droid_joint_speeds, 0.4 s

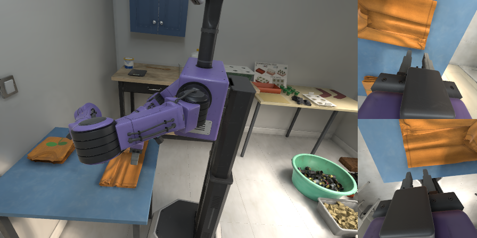R joints 47 -13 98 94 -90 -136 134, 286 176 937, 14 1 -99, 20 -98 1, 30. L joints 91 54 71 112 -62 -91 -88, 423 200 934, -14 -2 -99, -14 99 0, 30. Torso joints 834. Base. Camera 59 788 1507, 8 -87 -49, -99 -14 9

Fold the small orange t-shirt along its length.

[0.08, -0.10, -0.06, -0.13, -0.01, 0.13, 0.06, 0.68, 0.01, 0.08, -0.01, 0.03, -0.01, 0.00, -0.05, 0.68, -0.001, 0.000, 0.000, 0.000]
